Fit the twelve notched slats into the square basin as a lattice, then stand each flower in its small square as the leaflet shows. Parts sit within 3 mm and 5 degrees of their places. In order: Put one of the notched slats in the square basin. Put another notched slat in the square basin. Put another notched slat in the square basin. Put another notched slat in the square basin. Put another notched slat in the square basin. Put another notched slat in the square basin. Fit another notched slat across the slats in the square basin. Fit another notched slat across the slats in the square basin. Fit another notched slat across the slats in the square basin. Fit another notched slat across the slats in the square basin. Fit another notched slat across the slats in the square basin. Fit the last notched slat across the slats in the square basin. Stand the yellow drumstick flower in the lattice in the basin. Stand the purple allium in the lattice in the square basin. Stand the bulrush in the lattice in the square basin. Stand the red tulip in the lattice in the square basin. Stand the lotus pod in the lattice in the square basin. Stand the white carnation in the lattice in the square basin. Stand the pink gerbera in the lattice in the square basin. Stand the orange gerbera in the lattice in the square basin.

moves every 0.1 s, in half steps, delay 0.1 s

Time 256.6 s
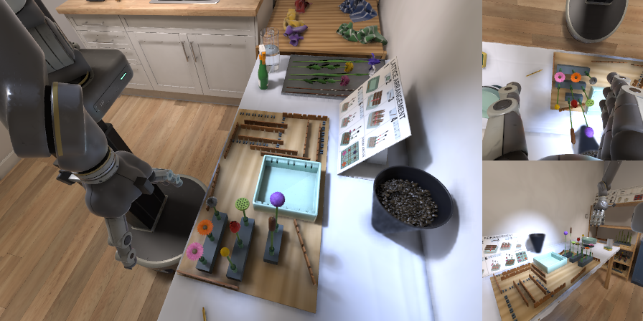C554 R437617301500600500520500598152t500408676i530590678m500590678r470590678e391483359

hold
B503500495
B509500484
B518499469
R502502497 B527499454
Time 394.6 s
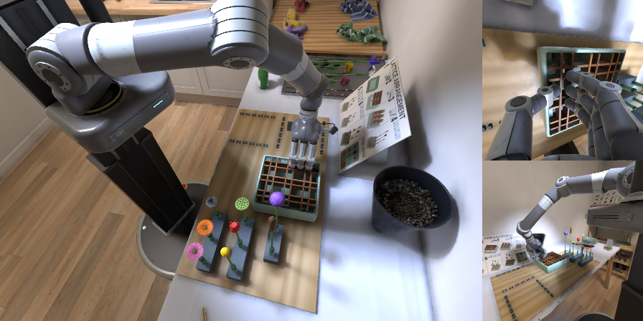C554 R536689379490591460476459412008t500484675i530515678m500515678r470516678e492557358

R499478495
R502464489t500499501i500501500m500501500e492476481
R502448480502502501500t500503500
R507442457504506505500
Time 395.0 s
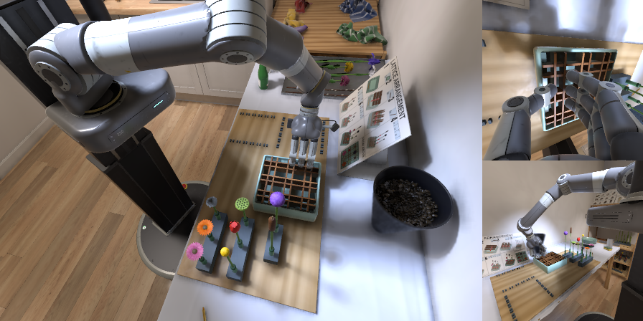C554 R536683377491591460475459412015t500477677i530515678m500516678r470516678e491553356

R513446428508510507500i500501500
R518452408510512506500
R520456400510512506500
R516456400509512508500
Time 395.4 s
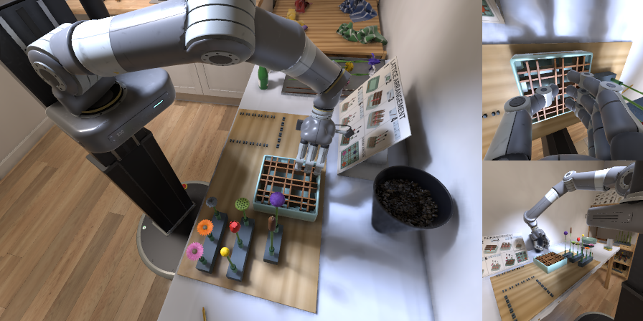C554 R539672361485593467470464412012t500481676i530516678m500516678r470516678e486546343

R509460400511514509500
R501466398512514507500
R492472393512516507500e466504433
R482476394513516510500e465510435
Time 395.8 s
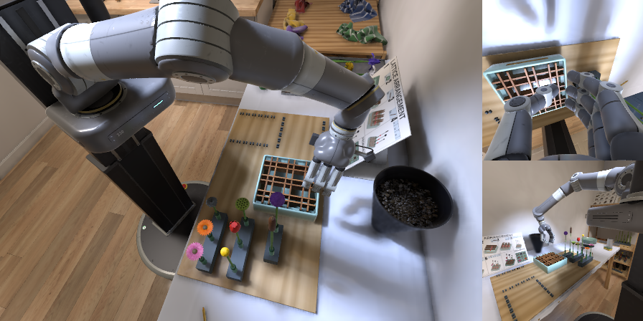C554 R540663339476594477463470412012t500481676i530516678m500516678r470516678e479543329

R472484395514516511500
R464492397515518509500
R457498400514518508500
R455500401513518510500e455536438
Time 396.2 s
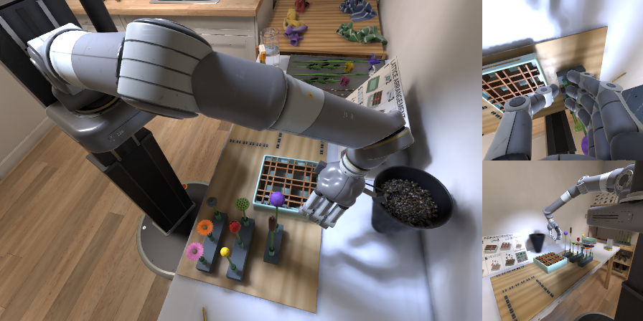C554 R533660316468594492453477415012t500481676i530516678m500516678r470516678e471545315

R452500401513518510500e454554433
R452502401514518511500e452558441
R452500401514516511500e459562452
R444502406514518511500e457566455
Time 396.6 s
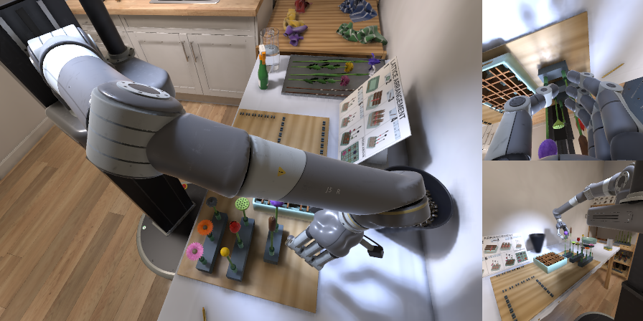C554 R522660294461592507444482419012t500481676i530516678m500516678r470516678e460555301

R436502413514520511500e452562460
R421502429515518509500e448542459
R406502451511514509500e434508458
R404502477506508506500e422490455
